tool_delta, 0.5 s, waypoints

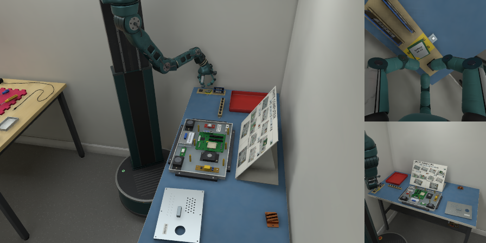R 105 1005 1659, -2 99 -12, -99 -4 -13, 24, tips 0 -21 136, 18 10 136, -18 10 136. Base. Camera 1043, -3 62 79, 100 5 0

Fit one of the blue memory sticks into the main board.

R546515462499503500501t500500500i499500499m500500500 B500500499
